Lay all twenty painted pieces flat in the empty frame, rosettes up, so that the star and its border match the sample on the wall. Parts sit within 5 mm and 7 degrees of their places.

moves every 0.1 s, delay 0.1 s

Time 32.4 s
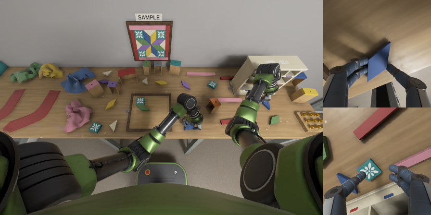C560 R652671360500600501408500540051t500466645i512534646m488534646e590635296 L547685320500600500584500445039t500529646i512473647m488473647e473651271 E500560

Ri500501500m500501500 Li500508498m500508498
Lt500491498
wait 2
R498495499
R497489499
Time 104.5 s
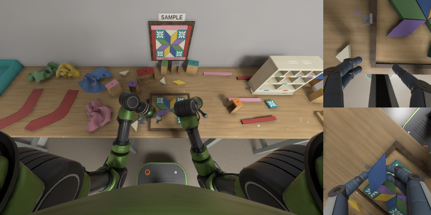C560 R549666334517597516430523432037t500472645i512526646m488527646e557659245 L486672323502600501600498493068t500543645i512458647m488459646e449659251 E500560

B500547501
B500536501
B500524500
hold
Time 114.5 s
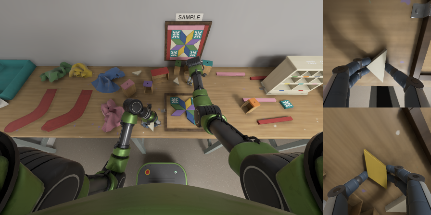C560 R561685412501600501446501416038t500472645i512527647m488527647e554631311 L486685322500600499600500492030t500524646i512477647m488477647e447659245 E500560

Lt500489497i500508498m500506498
hold
Li500508498m500507498
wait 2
R500498499 L500499499
R500496499 L500497499
R500494499 L500495499
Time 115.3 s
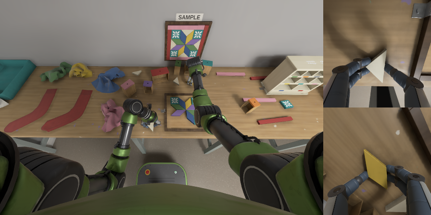C560 R561685412501600501446501416037t500473645i512527647m488527646e554631311 L486685322500600499600500492028t500523645i512478646m488477646e447659245 E500560

R500491499 L500492499
R500489499 L500489499
R500484499 L500485499
R500480499 L500480500
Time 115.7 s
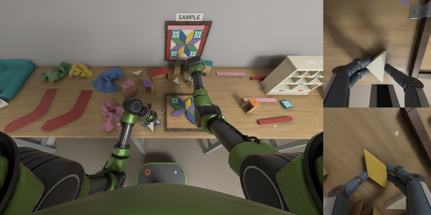C560 R561683412501600501446501416037t500473645i512527647m488527646e554631311 L486684322500600499600500492028t500523645i512478646m488477646e447659246 E500560

R499476498500503500500 L499476506500497501500
R497472496500510500500 L496474517499492502500
R495473494500521500500 L493471530498486504500
R493478491500532500500 L490467544498480506500
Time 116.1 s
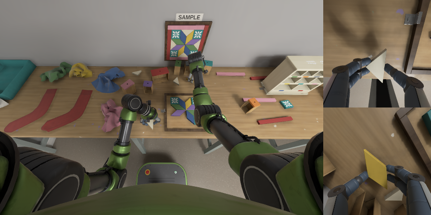C560 R561677412501600501445501417037t500473645i512527647m488527646e554630311 L486678323500600499600500494028t500523645i512478646m488477646e448659250 E500560

R491486489500541500500 L488463555498475507500
R490490488500548500500 L486461563499472508500
R490493487500552500500 L485459568501471508500
R490493487500555500500 L484458570501471509500
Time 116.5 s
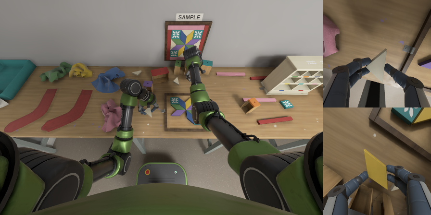C560 R558670409501600500415501448037t500473645i512527647m488527646e551627314 L482665340493600495598508520028t500523645i512478646m488477646e452655269 E500560

R490495486502553501500 L485460567501474509500
R490495486506549501500 L486463561500477510500
R490497486514541503500 L489471549500482508500
R490497485524532504500 L492479535500487507500
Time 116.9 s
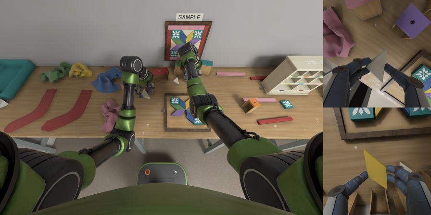C560 R555669405500600502400500498037t500473645i512527647m488527646e548621318 L477654360486599492587516546028t500523645i512478646m488477646e456646290 E500560

R491498483533526506500 L495487521500492504500
R491498481537527510500 L498492510
R492498482533526513500 L499496503500499501500
R494498488522518511500
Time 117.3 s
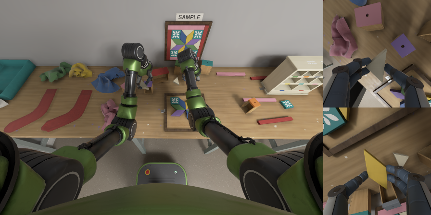C560 R552668401500594534408487537037t500473645i512527647m488527646e548635305 L474647372480597489578523559028t500523645i512478646m488477646e458640300 E500560

hold
hold
hold
hold
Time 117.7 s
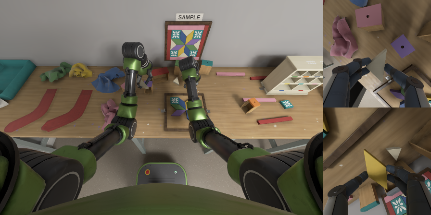C560 R550668399499585552417470547037t500473645i512527647m488527646e549642297 L474647373480597489578523559028t500523645i512478646m488477646e458639300 E500560

hold
hold
hold
L500499498
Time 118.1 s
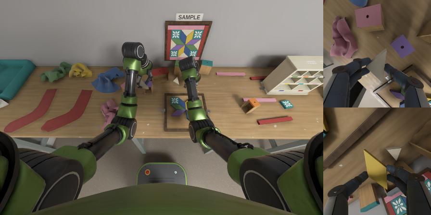C560 R550668399498585552417470547037t500473645i512527647m488527646e549642297 L474647373480597489578523559028t500523645i512478646m488477646e458639300 E500560

hold
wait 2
R498500495508512510500
R495500492516523521500 L500499499
R494501489519533530500
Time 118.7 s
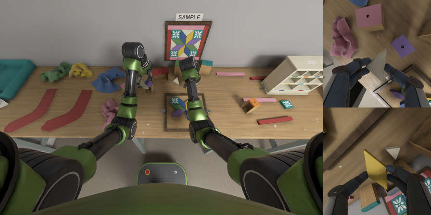C560 R550668399498585553419468548037t500473645i512527647m488527646e549642296 L474647373480597489578523559028t500523645i512478646m488477646e458639300 E500560

R494499489517536534500
R495499490512538537500
R495499491508538538500
R495499492503538539500
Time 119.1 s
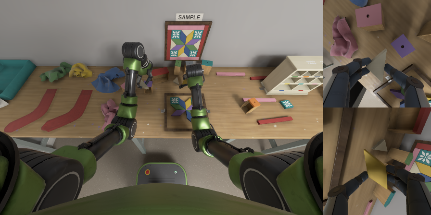C560 R547668396495569572466431564037t500473645i512527647m488527646e552648288 L474647373480597489578523559028t500523645i512478646m488477646e458639300 E500560

R495499492498538539500
R495498492493538538500 L500499499
R495498492489538538500
R494498493484537536500
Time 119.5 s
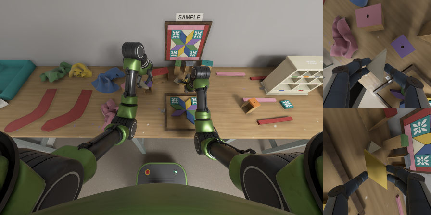C560 R546668394496568573520428567037t500473645i512527647m488527646e555649285 L474647373480597489578523559028t500523645i512478646m488477646e458639300 E500560

R494497493480536535500
R493497492476536532500
R492497491472536528500
R490497490468535523500
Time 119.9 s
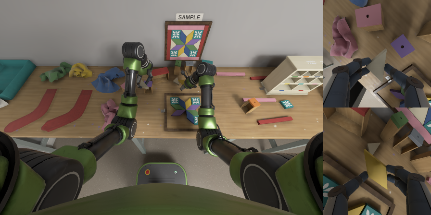C560 R544667391495582557575465557037t500473645i512527647m488527646e558648288 L474647373480597489578523559028t500523645i512478646m488477646e458639300 E500560

R489497489465535517500
R487497488463536510500
R486498486463537503500
R486498486470541500500
